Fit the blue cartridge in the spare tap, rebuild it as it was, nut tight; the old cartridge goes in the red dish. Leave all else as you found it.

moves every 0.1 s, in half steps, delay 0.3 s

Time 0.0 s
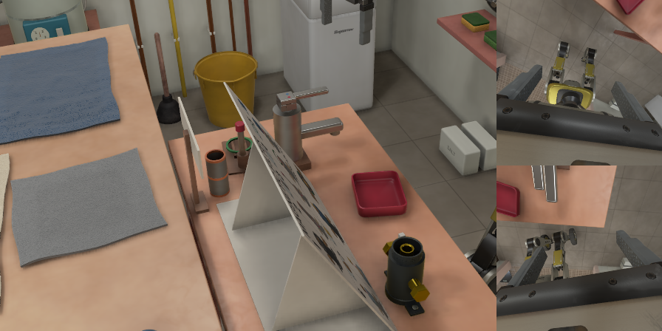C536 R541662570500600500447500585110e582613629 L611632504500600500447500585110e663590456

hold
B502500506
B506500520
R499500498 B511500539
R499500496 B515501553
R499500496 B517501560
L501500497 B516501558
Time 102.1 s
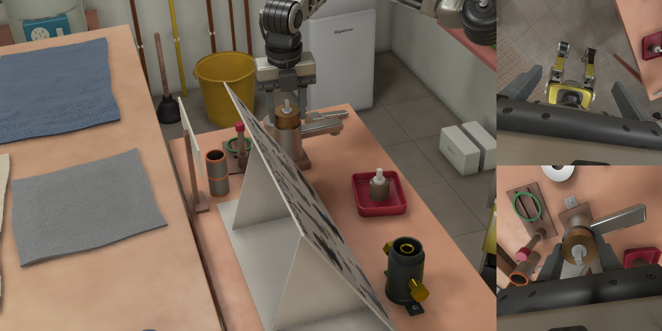C536 R510693542500600500600500504049e549638602 L629632476500600500414500551110e697590457

hold
R500500500500496500517
R500500500500490500500
R500500500500474500500
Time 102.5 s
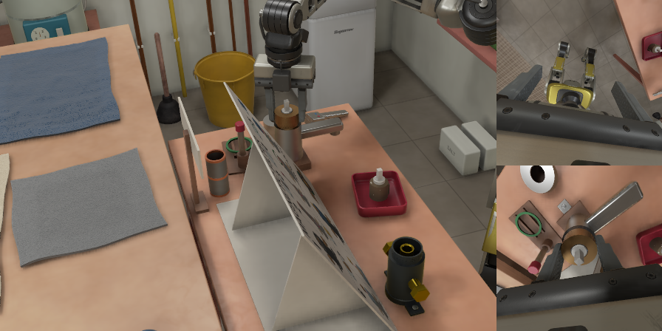C536 R510693542500600500598500479049e549638602 L629632476500600500414500551110e697590457

R500500500500456500500
R500500500500428500500
R500500500500404500500
R500500500500392500500
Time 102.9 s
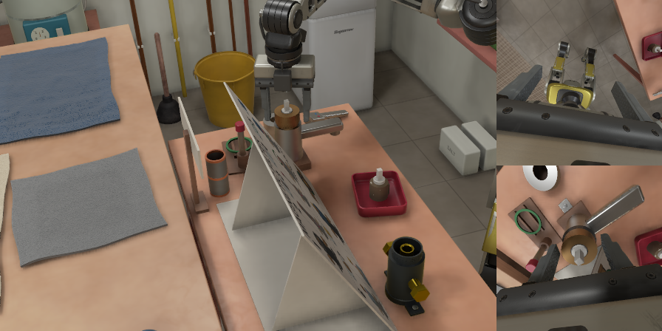C536 R509693542500600500599500487066e549638602 L629632476500600500414500551110e697590457

R500500500500390500500
R500500500500392500500
R500500500500392500500
R500500500500390500500
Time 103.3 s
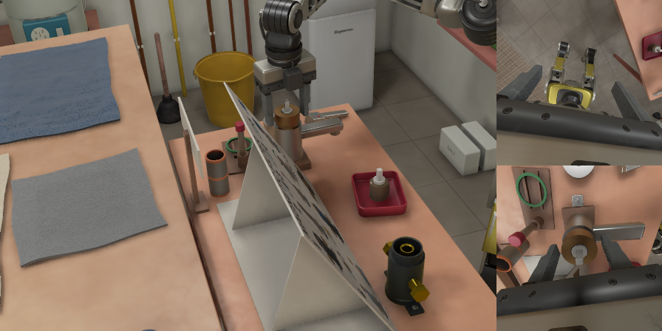C536 R509693542500600500587500549066e549638602 L629632476500600500414500551110e697590457

R500500500500390500500
R500500500500390500500
R500500500500390500500e498510501
R500500500500392500500
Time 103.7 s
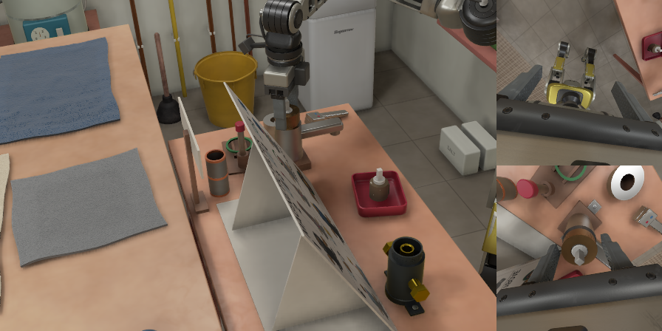C536 R509693542500600500526500597066e549639602 L629632476500600500414500551110e697590457

R500500500500392500500
R500500500500390500500
R500500500500390500500
R500500500500392500500
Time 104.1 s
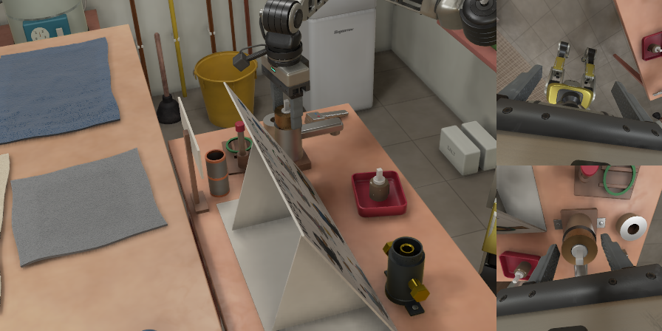C536 R510693542500600500449500586066e549640602 L629632476500600500414500551110e697590457

R500500500501392502500
R500500500501390502500
R500500500500390500500
R500500500500390500500
